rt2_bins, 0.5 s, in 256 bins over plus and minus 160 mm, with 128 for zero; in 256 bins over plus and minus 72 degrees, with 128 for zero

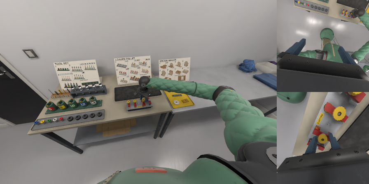R 666 -153 92, 0 0 -100, 74 67 0, 40. L 420 263 870, 0 0 -100, 0 -100 0, 110. Base. Head -10 45. Camera 142 -13 739, 69 -12 -71, -17 -98 0

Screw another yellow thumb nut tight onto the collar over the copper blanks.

0 128 127 128 128 128 233 163 128 128 128 128 128 128 0 128 128 128 128 128
